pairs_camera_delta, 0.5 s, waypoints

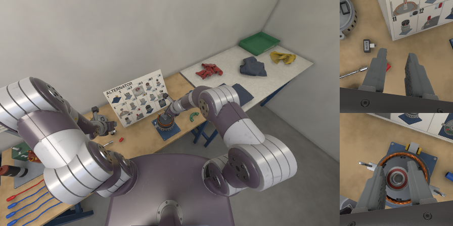R -33 1 805, -50 23 83, 45 -76 48, 33. L -337 65 726, -4 -3 100, 100 -5 4, 29. Base. Head 0 58. Camera 872, 0 -53 -85

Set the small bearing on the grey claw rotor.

R: position x=+0 y=+9 z=+14 rotation rx=+0.1 ry=+0.0 rz=+0.1 grip=-33 | L: position x=+0 y=+0 z=-1 | base forward=+0 left=+0 turn_left=+0.0
